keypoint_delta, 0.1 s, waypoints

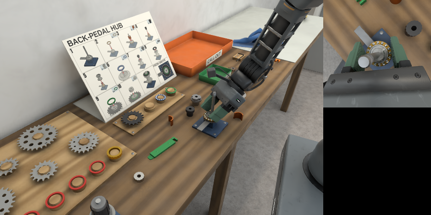R 152 485 636, -67 71 -21, -29 1 96, 50. Camera 548, -1 59 81, 100 2 0

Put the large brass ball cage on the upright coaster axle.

R500501500503500490497500509
